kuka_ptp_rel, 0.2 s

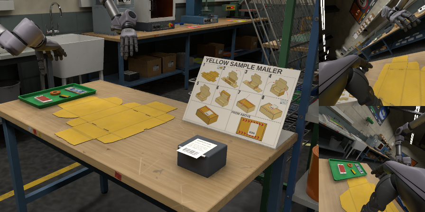R joints -30 0 103 -135 106 54, 86 -58 1052, -18 25 -95, -55 78 31, 96, tips 15 -12 123, 26 105 124, 5 106 125, -16 106 122, -40 102 103. L joints -54 34 98 -53 31 56, 167 288 1052, 22 -22 -95, -67 68 -31, 96, tips 15 12 123, 26 -105 124, 5 -106 125, -16 -106 122, -40 -102 103. Torso joints 777. Base. Camera 1287 -744 1342, -62 71 -33, 75 66 0

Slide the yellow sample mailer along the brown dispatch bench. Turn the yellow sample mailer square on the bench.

R: PTP_REL {A1 -0.13, A2 -0.02, A3 0.64, A4 0.08, A5 0.36, A6 0.37}
L: PTP_REL {A1 -0.46, A2 0.47, A3 0.69, A4 0.34, A5 -0.44, A6 0.09}
SET_torso({t1 -10.9})
SET_base({forward 0.3, left 0.0, turn_left 0.00})
